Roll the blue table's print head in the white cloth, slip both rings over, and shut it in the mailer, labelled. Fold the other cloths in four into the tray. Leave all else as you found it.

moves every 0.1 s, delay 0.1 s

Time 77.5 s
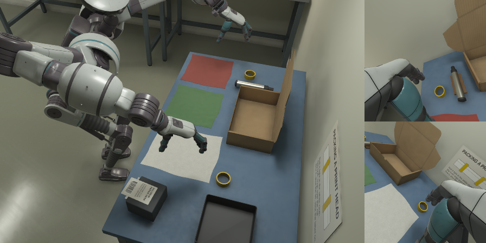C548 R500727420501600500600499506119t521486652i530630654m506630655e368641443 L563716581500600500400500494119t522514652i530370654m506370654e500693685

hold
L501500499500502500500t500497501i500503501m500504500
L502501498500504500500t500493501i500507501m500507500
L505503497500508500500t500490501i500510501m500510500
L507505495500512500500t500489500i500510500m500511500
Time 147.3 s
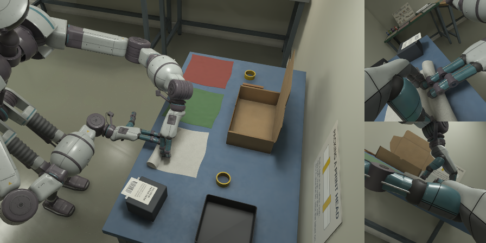C548 R459789467554584490579445472119t654501539i537678618m506690625e355756376 L486770459500600499525501597093t521499654i530386655m506385655e444732580

R506501498e504497500 L503499499
R507501498e505496499 L504500499t500502500i500497500m500497500
R507501498 L504499499t500505500i500494500m500493500
R507501498 L504499499
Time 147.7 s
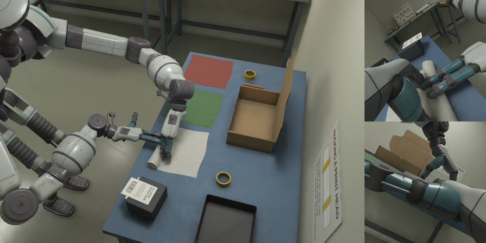C548 R461789466554584490579445472119t654501539i537678618m506690625e356755376 L487769459500600499525501597097t521501653i530384655m506384655e444732579

R506500498 L503500499
R506500498 L503501499
R507500498500500500500 L503500499e502495498
R507501498 L504500499
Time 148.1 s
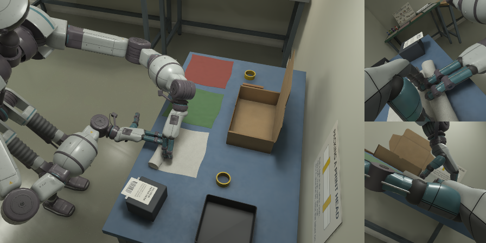C548 R463789465554584490579446472119t654501539i537677619m506690625e357755376 L489769458500600499525501597105t521505653i530379655m506379655e444731578

R507500498 L504499499
R507500498 L503501499
R507500498 L503500499
R506501498 L503501499
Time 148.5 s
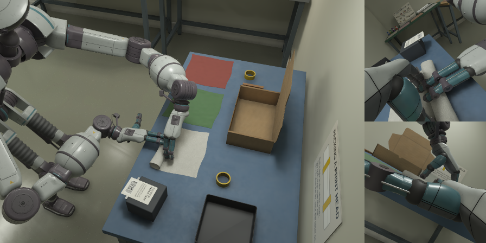C548 R466789465554584490579446472119t654501539i537677619m506690626e358754377 L490769458500600499525501597105t521505653i530379655m506379655e445730577

R505500498 L502500499
R504500499 L502500500
hold
hold
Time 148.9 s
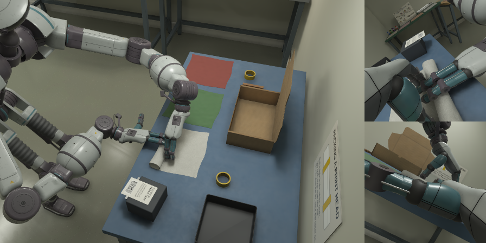C548 R468789464554584490579446472119t654501539i537677619m506690626e358754377 L491769458500600499525501597105t521505653i530379655m506379655e445730577

hold
R500501499
R501501499
R502502499 L499500500
R504502499e503497500
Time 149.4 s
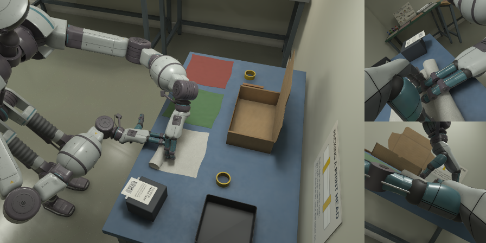C548 R469789464554584490579446472119t654501539i537677619m506690626e358754377 L491769458500600499525501597105t521505653i530379655m506379655e445730577

R505502499
R507502498
R507502498
R508502497 L501500500
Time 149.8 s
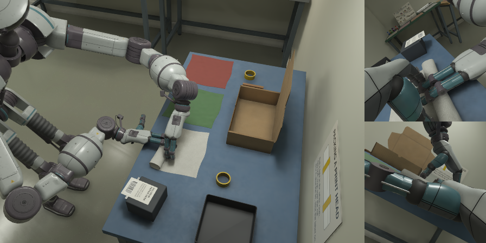C548 R471790463554583490579445472119t654501539i537677619m506691625e359754377 L491769458500600499525501597105t521505653i530379655m506379655e445730577

R508502497 L502500499
R508502498 L503500499
R508502498 L504500499
R508502498 L504500499
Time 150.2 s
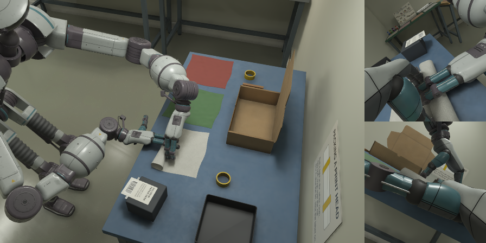C548 R474790462554583490579445472119t654501539i537677619m506691625e360753378 L491769458500600499525501597105t521505653i530379655m506379655e445730576

R508502497 L504500498
R508502498e504497500 L504501498
R508502498e504496500 L504501498
R508503498m500498502 L504501499
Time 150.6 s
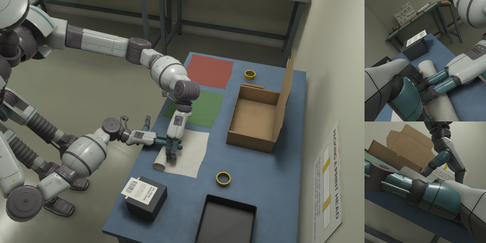C548 R477790461554583489579445472119t654501539i537677619m506691624e362753378 L493769457500600499525501597105t521505653i530379655m506379655e445730575

R507503498m500496504 L504500499
R506503498m500497503 L504500499
R505502499m500497503
R504502499 L502500500
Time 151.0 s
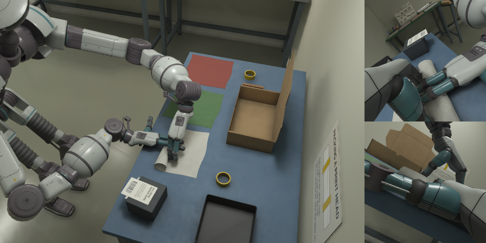C548 R479790461554583490579445472119t654501539i537677619m506689626e362752378 L495769457500600499525501597105t521505653i530379655m506379655e445729574

Rm500500501
Rm499499502
hold
Rm500498503
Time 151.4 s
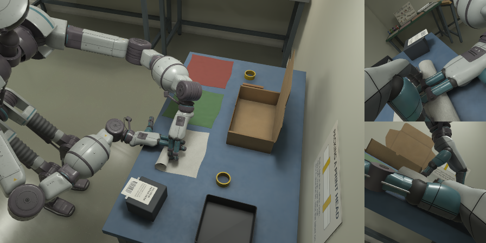C548 R480790460554583490579445472119t654501539i537677619m506690626e362752378 L495769457500600499525501597105t521505653i530379655m506379655e445729574

hold
hold
Rm501497503
Rm501500500 L501501499
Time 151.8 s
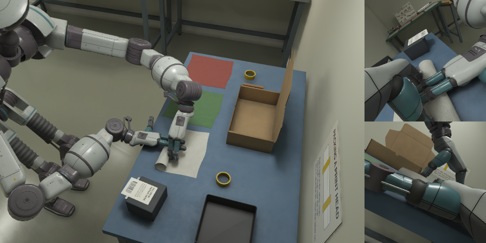C548 R480790460554583489579445472119t654501539i537677619m506691625e362752378 L495769457500600499525501597105t521505653i530379655m506379655e445729574

Rm501502497
Rm501502496 L501501500
Rm500502496
Rm500498502
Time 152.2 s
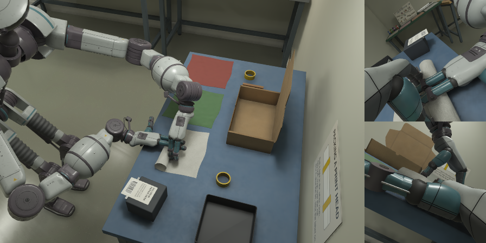C548 R480790460554583490579445472119t654501539i537678618m507692622e362752379 L495769457500600499525501597105t521505653i530379655m506379655e445729574

Rm499498504
Rm499497505
hold
Rm500496505
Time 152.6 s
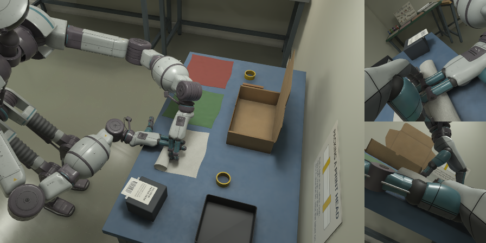C548 R480790460554583490579445472119t654501539i537677619m506692623e362752378 L495769457500600499525501597105t521505653i530379655m506379655e445729574

hold
hold
R499503501m499498502
R498503501m499499500 L500500500
R495503502m499500499 L499500500
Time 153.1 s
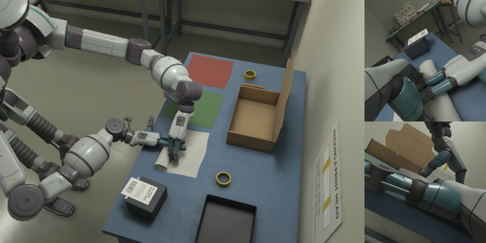C548 R480790461554583490579445472119t654501539i537677619m506690625e362752378 L495769457500600499525501597105t521505653i530379655m506379655e445729574

R493502502m500499500 L498500500
R492501502
R492501502m501499501 L498500501
R491501503e499499498 L498501501
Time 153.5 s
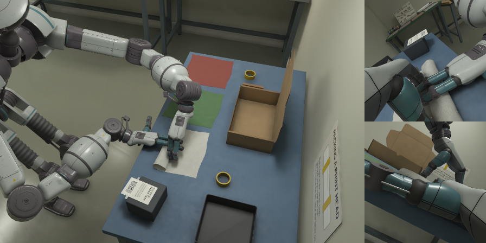C548 R477790461554584490579445472119t654501539i537678618m506689625e361753378 L494769457500600499525501597105t521505653i530379655m506379655e445730574

R491501503 L498501501
R491500503 L498500501
R491500502 L498500501
R491500502 L497500501
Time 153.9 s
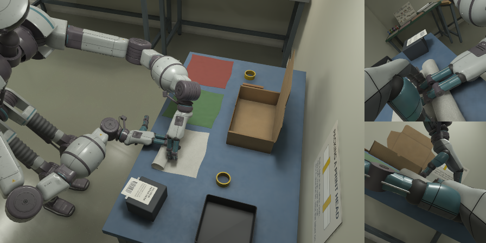C548 R473790462554583490579445472119t654501539i537678618m506689625e360753377 L493769457500600499525501597105t521505653i530379655m506379655e445730575

R491500503 L496500500
R491500503 L496500500
R491501503 L496500501
R491501502 L496500502
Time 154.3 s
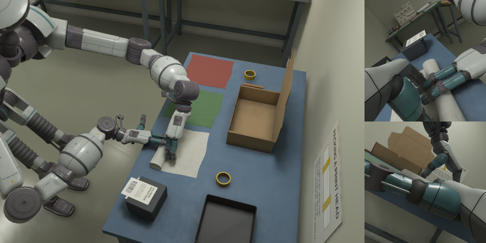C548 R470790464554584490579445472119t654501539i537678618m506689625e359754377 L492769457500600499525501597105t521505653i530379655m506379655e445730576

R491500503 L496500502
R491500503i500499503e499499499 L496500501
R492500503i500499502 L496500501
R492501502 L495500501
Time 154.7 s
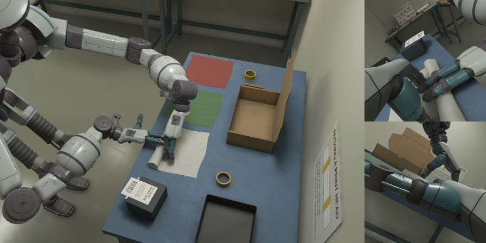C548 R466790465554583490579445472119t654501539i538679617m506689625e358754377 L490769458500600499525501597105t521505653i530379655m506379655e444731577

R491501502 L496501502
R491501503 L496500501
R493501503i499497503 L497500501
R495501502 L497500500
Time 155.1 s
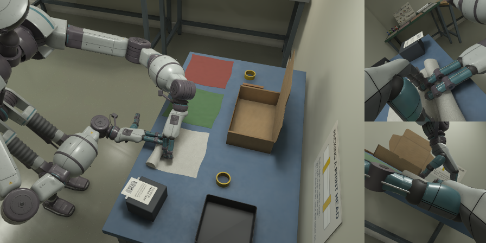C548 R463789466554583490579445472119t654501539i538679618m506689625e356755376 L488769459500600499525501597105t521505653i530379655m506379655e444731579

R496501501i500496504 L498500501
Ri500496504 L499500500
Ri500498503
Ri500500501
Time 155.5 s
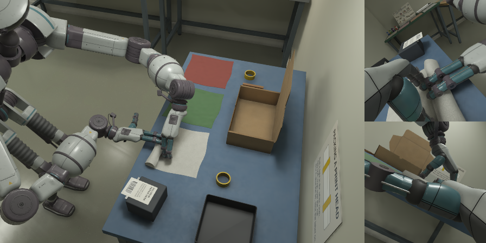C548 R461789466554583490579445472119t654501539i538677619m506689625e356756376 L488769459500600499525501597105t521505653i530379655m506379655e444731579

hold
hold
hold
R499501501
R497501501
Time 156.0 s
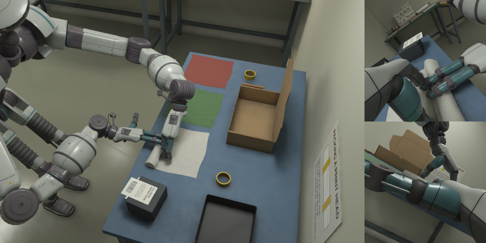C548 R461789466554583490579445472119t654501539i538679617m506689625e356756376 L488769459500600499525501597105t521505653i530379655m506379655e444731579

R494501502e500499499 L499500500
R492500502i500498502e500499499
R491500503e499500499 L498500501
R491500503
